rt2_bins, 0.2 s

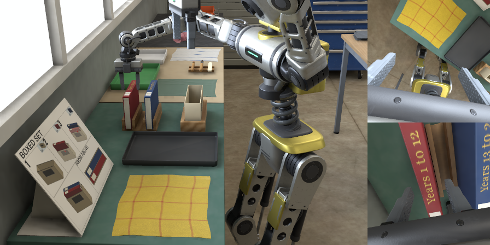R 410 -557 164, 0 0 -100, -92 40 0, 55. L 386 116 519, 0 0 -100, 0 -100 0, 110. Base. Camera 786 1311 826, -29 -87 -40, -95 32 -3

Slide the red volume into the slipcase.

0 127 127 119 128 128 128 128 128 128 128 128 128 128 0 128 128 128
